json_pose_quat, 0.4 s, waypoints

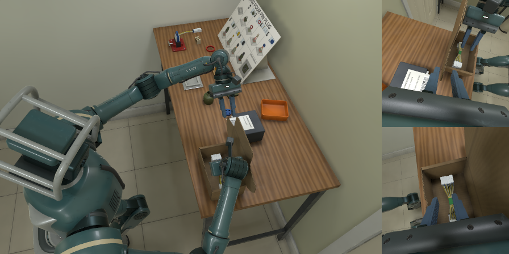R 518 -4 907, 5 54 -84, 100 -9 0, 30. L 605 141 1010, -1 -60 -80, -100 3 -1, 26. Base. Camera 239 -480 1867, 19 57 -80, 95 -32 0
{"right": {"position": [0.518, -0.004, 0.907], "rotation": [0.193, -0.709, -0.645, -0.210], "gripper": 0.030}, "left": {"position": [0.605, 0.141, 1.010], "rotation": [0.227, 0.659, -0.681, 0.224], "gripper": 0.026}, "base": [0.000, 0.000, 0.000]}

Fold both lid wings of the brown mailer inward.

{"right": {"position": [0.474, -0.042, 0.967], "rotation": [0.194, -0.709, -0.645, -0.209]}, "left": {"position": [0.613, 0.149, 1.002], "rotation": [0.213, 0.646, -0.707, 0.193]}}
